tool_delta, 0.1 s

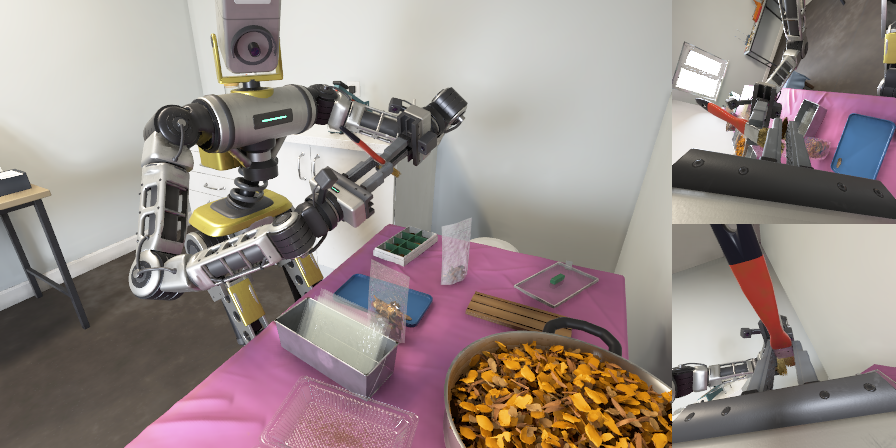R 72 203 678, 74 -36 57, 67 25 -70, 25. L 84 216 735, -73 42 -54, 16 87 47, 8. Base. Camera 520, -1 42 91, 100 4 0

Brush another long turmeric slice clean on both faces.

R498500500500500500490 L500500500500500500499 B500500500
